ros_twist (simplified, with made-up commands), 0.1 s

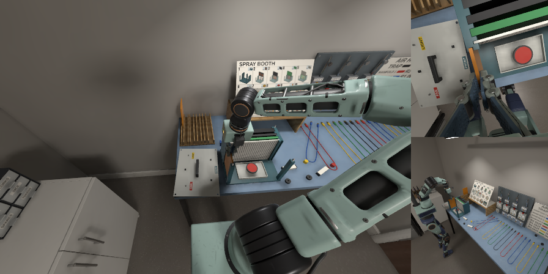R 370 -10 197, 11 0 -99, 0 -100 0, 5. Base. Head -5 49. Camera -2 129 728, 66 -5 -75, -8 -100 0

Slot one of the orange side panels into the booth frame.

twist: {linear: {x: 0.004, y: -0.001, z: -0.037}, angular: {x: 0.00, y: 0.00, z: 0.00}}
gripper: {position: 0.000}
cmd_vel: {linear: {x: 0.000, y: 0.000}, angular: {z: 0.00}}
head: {pan: 0.00, tilt: 0.00}
